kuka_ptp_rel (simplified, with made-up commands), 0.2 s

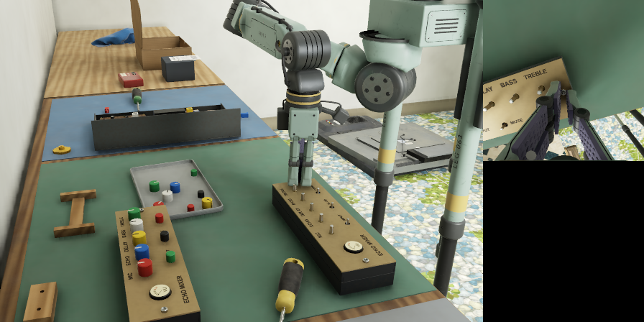R joints 50 108 -73 142 114 -86 113, 481 123 65, 0 0 -100, -34 -94 0, 8. Torso joints 561. Base. Camera 854 943 487, -27 -88 -40, -95 30 -1

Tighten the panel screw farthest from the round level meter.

PTP_REL {A1 -0.02, A2 1.58, A3 -1.01, A4 -0.56, A5 0.69, A6 1.69, A7 22.95}
GRIP(0.0)
SET_torso({t1 1.1})
